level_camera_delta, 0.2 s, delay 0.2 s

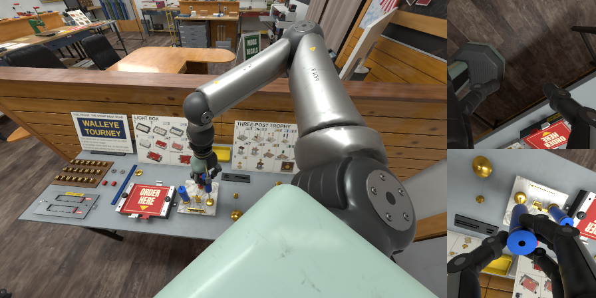R -66 510 301, -2 100 -2, -95 -2 -32, 29, tips 0 -24 144, 23 6 146, 0 23 147, -23 4 145. L -557 557 -63, 0 100 0, -66 0 75, 56, tips 0 37 145, 23 -95 136, 0 -36 147, -23 -95 136. Base. Camera 781, 0 75 66, 100 0 0

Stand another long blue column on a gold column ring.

R500522500500500500485t500512496i500493497m500488496r500500500 L500500500500500500501t500500500i500496496m500501500r500496496 B500500500
